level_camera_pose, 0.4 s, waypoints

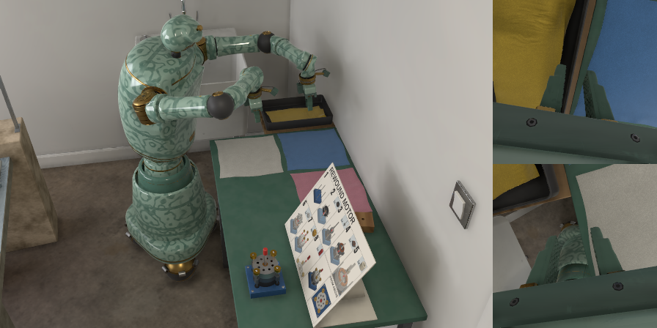R 15 1222 1807, 9 98 18, 13 16 -98, 38. L 239 1225 1879, 10 99 0, 12 -1 -99, 23. Base. Camera 1335, -2 63 77, 100 2 0
R504806702509598518513516402038 L560806720510599500512499401023 B500500500

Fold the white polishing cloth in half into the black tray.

R493808690509599512513511401041 L545809704510600500512499401033
